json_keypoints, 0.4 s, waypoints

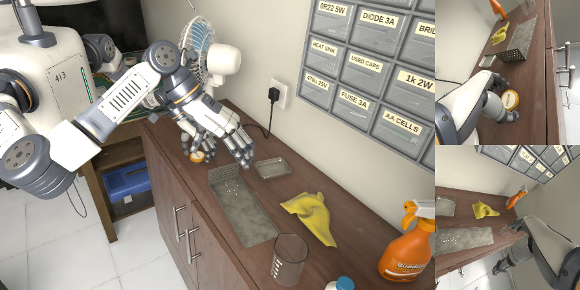R 528 -107 245, 0 0 -100, 100 0 0, 96, tips 15 -12 123, 21 106 124, 4 106 125, -13 107 122, -28 104 102. L 383 137 23, 3 -1 -100, -98 18 -3, 65, tips 15 -7 124, 21 -87 125, 4 -87 125, -12 -88 122, -28 -90 109. Camera 651 -575 617, -22 78 -59, 96 26 -1
{"right": {"points": [527.6, -107.3, 364.8, 469.5, -107.2, 244.8, 585.5, -107.1, 244.7], "thumb": [14.9, -12.0, 123.1], "index": [21.1, 105.6, 124.2], "middle": [3.9, 106.3, 125.3], "ring": [-12.6, 106.7, 121.6], "little": [-28.2, 104.4, 102.2]}, "left": {"points": [379.5, 138.3, 142.4, 341.4, 144.3, 21.2, 424.5, 128.8, 23.8], "thumb": [14.7, -7.1, 124.2], "index": [20.7, -86.5, 125.4], "middle": [4.0, -86.9, 125.1], "ring": [-12.2, -87.8, 121.9], "little": [-27.6, -89.6, 109.1]}}

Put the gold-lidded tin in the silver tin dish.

{"left": {"points": [379.1, 138.2, 142.6, 349.7, 142.6, 21.6, 415.4, 130.4, 23.7], "thumb": [14.7, -19.1, 124.2], "index": [20.7, -74.5, 125.4], "middle": [4.0, -74.9, 125.1], "ring": [-12.2, -76.8, 121.9], "little": [-27.6, -78.6, 109.1]}}
